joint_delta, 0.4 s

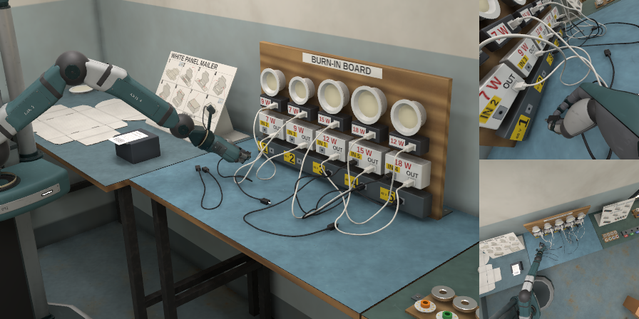R joints -57 45 87 -4 95, 447 645 52, -14 88 -45, 90 -7 -42, 2, tips 15 35 125, 17 60 126, 6 45 63. Torso joints 473. Base. Camera 1783 -688 802, -66 65 -38, 71 70 -5

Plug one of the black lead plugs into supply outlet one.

R499586315649538498t502520493i502481493m500500500 B500500500
